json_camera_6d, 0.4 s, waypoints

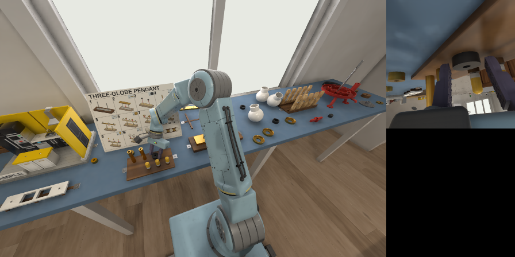R -208 123 658, -24 94 24, 89 31 -33, 42. Base. Camera 1430, 0 -72 -69
{"arm": {"position": [-0.208, 0.123, 0.658], "rotation": [0.385, -0.134, 0.913, 0.891, 0.311, -0.331], "gripper": 0.042}, "base": [0.000, 0.000, 0.000]}

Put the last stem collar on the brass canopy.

{"arm": {"position": [-0.204, 0.126, 0.658], "rotation": [0.386, -0.142, 0.912, 0.891, 0.314, -0.328], "gripper": 0.041}, "base": [0.000, 0.000, 0.000]}
